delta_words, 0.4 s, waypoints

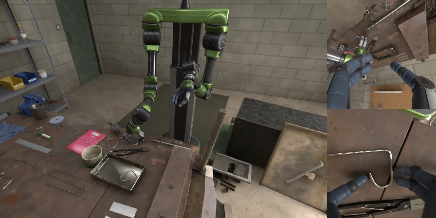R -194 786 793, 0 100 0, 100 0 6, 50, tips 0 -34 131, 12 33 132, -12 33 132. L 82 498 820, -51 77 -38, 53 -8 -85, 36, tips 0 27 146, 12 -26 147, -12 -26 147. Camera 1628, 0 55 84, 100 0 0

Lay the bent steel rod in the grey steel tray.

R down 1 tipaway 0 close 9t500504499i500495498m500495498 L right 0 open 1t500500500i500501500m500500500
